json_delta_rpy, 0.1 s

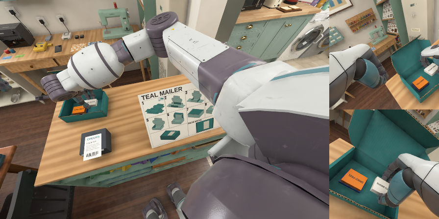R 706 67 89, -2 0 -100, 91 -41 -2, 39, tips 21 26 153, 30 85 154, 6 86 154. L 785 296 280, 3 -25 -97, -78 61 -17, 0, tips 15 -53 152, 26 -62 154, 9 -56 79. Base. Head -36 56. Camera 99 -41 647, 45 -33 -83, -58 -81 0

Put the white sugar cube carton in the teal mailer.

{"right": {"position": {"x": 1.1, "y": 0.3, "z": -14.5}, "grip": 0.21}}
